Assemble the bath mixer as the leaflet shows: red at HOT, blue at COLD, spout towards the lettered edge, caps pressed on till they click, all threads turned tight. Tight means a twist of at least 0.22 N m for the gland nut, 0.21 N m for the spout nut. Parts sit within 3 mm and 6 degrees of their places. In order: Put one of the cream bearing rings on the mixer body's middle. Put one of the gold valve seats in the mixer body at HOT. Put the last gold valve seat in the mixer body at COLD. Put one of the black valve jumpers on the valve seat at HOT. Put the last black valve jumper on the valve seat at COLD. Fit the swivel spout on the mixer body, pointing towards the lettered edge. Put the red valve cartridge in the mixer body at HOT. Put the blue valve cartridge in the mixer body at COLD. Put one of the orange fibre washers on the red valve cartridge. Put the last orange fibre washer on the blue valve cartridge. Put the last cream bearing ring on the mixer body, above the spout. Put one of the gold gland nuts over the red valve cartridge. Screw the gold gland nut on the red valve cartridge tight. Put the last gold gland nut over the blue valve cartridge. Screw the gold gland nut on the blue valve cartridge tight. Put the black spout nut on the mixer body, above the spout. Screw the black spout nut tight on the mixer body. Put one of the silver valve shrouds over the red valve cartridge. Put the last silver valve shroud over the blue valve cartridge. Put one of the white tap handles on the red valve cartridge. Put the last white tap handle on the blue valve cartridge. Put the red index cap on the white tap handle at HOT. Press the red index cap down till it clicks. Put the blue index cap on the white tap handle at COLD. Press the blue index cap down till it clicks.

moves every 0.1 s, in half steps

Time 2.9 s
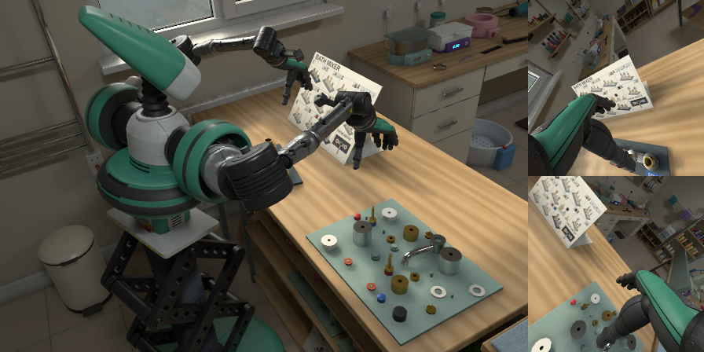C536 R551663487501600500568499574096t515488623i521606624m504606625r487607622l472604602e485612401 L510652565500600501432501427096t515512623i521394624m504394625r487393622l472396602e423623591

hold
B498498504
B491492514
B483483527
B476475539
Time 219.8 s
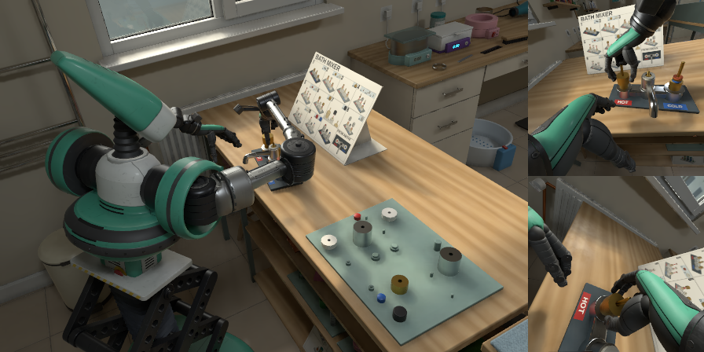C536 R483711602501600499486501599043t514518624i524575625m506576626r490539562l478540555e505670497 L445714588536589472430506429096t515512623i521394624m504394625r487393622l472396602e337713566

R504498501502394502500t501506500i500496501m500494500
R502500502500392502500
R500502502500410502500t500505500i500495500m500494499
R498498500502448502500t500502499i499497499m500498499
R498498498t500511498i499495499m500495498r500500499l500500499
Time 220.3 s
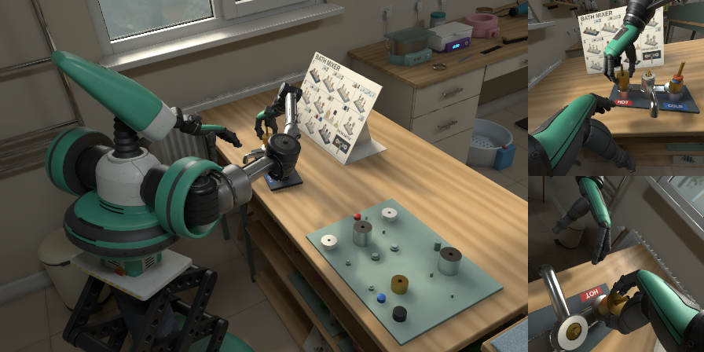C536 R484711603499600500421500561036t515520625i524571625m506570626r490540566l479539560e494672509 L445714589536589472430506429096t515512623i521394624m504394625r487393622l472396602e337713566

Rt501519495i499493498m500493497r500500497l500500497
Rt501522495i499491498m500490497l501500497
R498498500500504498500t501523494i499490498m500489496r500500497
R498498500500530498500t501525493i499488497m500488496r500500497l501501498e528496474
R498498500500558500500l500500498
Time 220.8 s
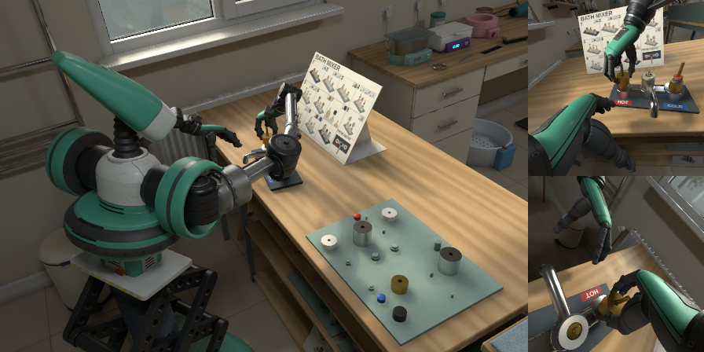C536 R484711603500600500425500566033t515522624i524570625m506570625r490540562l479540556e496672507 L445714588536589472430506429096t515512623i521394624m504394625r487393622l472396602e337713566

R498498498500562502500t501520495i499493498m500492497r500500497l500500498
R498498500500548502500t502519495m500491497r500500497l500500498
R498498500500534500500t504518496l500501498
R498498500500530500500t505519495r500501498l500501498
R498498500500530500500t505522494i498491498m500490496l500501498
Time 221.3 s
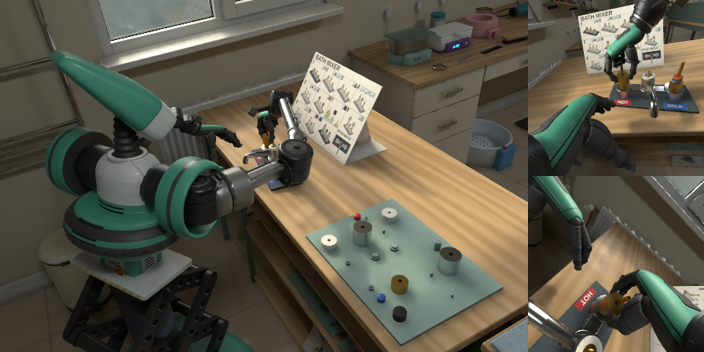C536 R484711602500600500457500590033t513522624i525570625m506570625r490540558l479541553e503671499 L445714588536589472430506429096t515512623i521394624m504394625r487393622l472396602e336713566

R498498500500532500500t505525493i498490498m500488496r500501498
R496498499500530500500t505526493i498489498r499501499l500501499e510486489
R496498499500530500500l500501499
R496498499500530500500r499502499
R496498499500532500500
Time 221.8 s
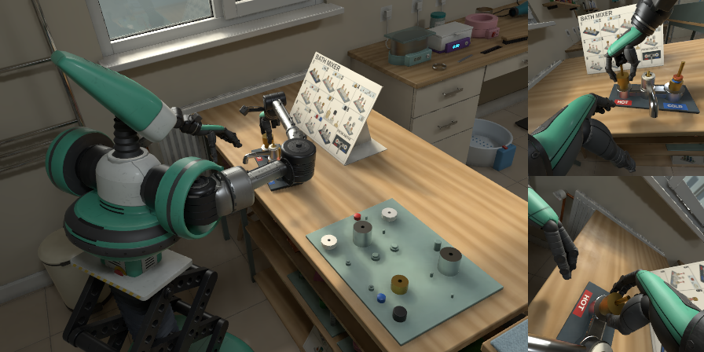C536 R484711602500600500482500598032t514522624i524570625m506570625r490542556l478542551e505669496 L445714588536589472430506429096t515512623i521394624m504394625r487393622l472396602e337713566

R496498499500530500500
R496498499498530500500
R496498499498530500500
R496498501498532500500
R496498499500532500500
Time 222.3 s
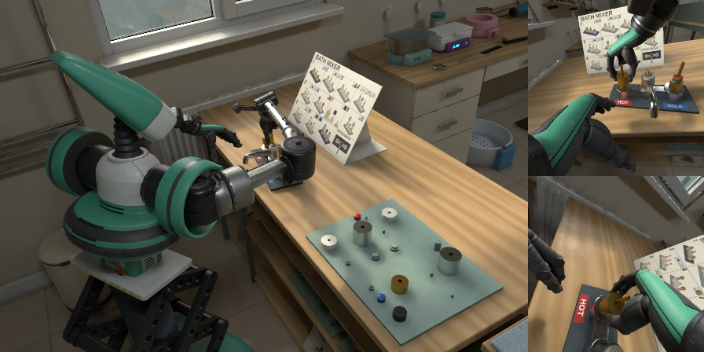C536 R484711602499600500509500600032t514523624i524570625m506570625r490543556l478542551e505667496 L445714588536589472430506429096t515512623i521394624m504394625r487393622l472396602e337713566

R496498499500530500500e495486509
R496498501500530500500
R496498501498530498500t507525493i498489497
R496498501498530498500
R496498501498532500500
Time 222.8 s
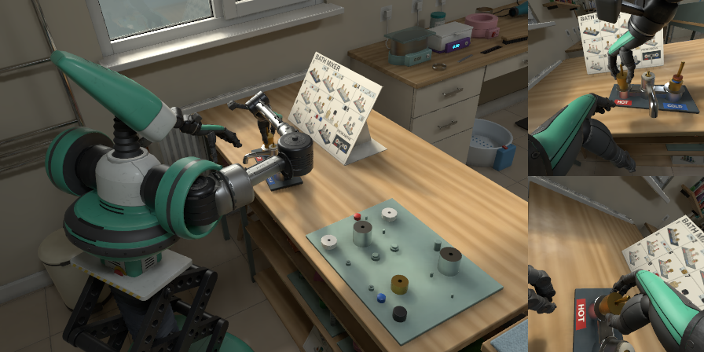C536 R484711602500600500535500594032t514523624i524570625m506570625r490543556l478542551e504665498 L445714588536589472430506429096t515512623i521394624m504394625r487393622l472396602e337713566

R494498501500532500500
R496498501500532500500
R494498501498530500500
R496498501498530500500
R496498501498530500500
